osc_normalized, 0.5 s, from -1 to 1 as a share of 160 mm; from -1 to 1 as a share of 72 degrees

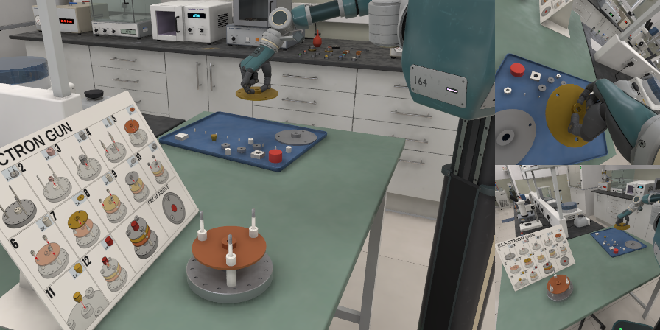R 176 -586 140, 0 -1 -100, 99 15 0, 10, tips 18 28 107, 18 62 109, 6 45 63, -10 42 56, -22 42 51. Base. Camera 805 635 523, -40 -82 -41, -90 44 -1

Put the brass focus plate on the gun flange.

[0.260, 0.422, 0.035, 0.003, 0.001, 0.186, 1.00, 0.000, 0.000, 0.000, 0.000, 0.000, 0.000, 0.000, 0.000, 0.000, 0.000, 0.000, 0.000, 0.000, 0.000, 0.000, 0.000, 0.000, 0.000]
